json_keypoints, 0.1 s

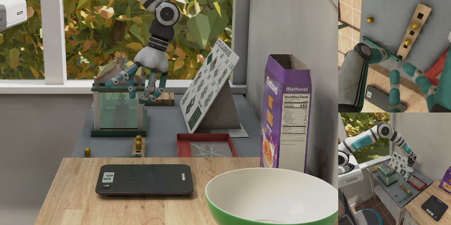R 602 -137 176, -31 -16 -94, 84 -50 -20, 30, tips 0 -23 147, 113 -37 129, 13 18 146, -13 19 147, -113 -37 129. Base. Camera 809 -1714 594, -7 96 -28, 100 8 1
{"arm": {"points": [639.1, -117.8, 288.3, 580.7, -124.5, 180.7, 622.7, -149.3, 171.0], "thumb": [0.0, -23.2, 146.5], "index": [112.8, -36.5, 129.0], "middle": [12.9, 18.4, 146.4], "ring": [-13.3, 18.6, 146.6], "little": [-112.8, -36.8, 129.2]}, "base": [0.0, 0.0, 0.000]}

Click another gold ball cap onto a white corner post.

{"arm": {"points": [644.7, -123.9, 237.4, 587.1, -130.6, 129.4, 629.5, -155.5, 119.9], "thumb": [0.0, -23.1, 145.8], "index": [112.5, -36.5, 129.1], "middle": [12.8, 18.7, 146.3], "ring": [-13.5, 18.4, 146.0], "little": [-112.2, -36.5, 129.6]}}
